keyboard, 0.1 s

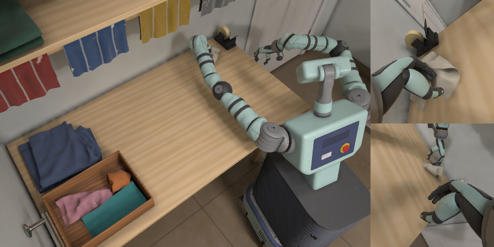R 414 1153 1178, 0 100 0, -84 0 55, 32, tips 12 17 104, 18 62 105, 3 62 105. L 135 1216 1264, 1 100 0, -45 0 -89, 29, tips 13 -19 104, 17 -60 106, 3 -60 105. Base. Camera 2052, 1 83 56, 100 -2 0

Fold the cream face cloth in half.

L> a1 f6
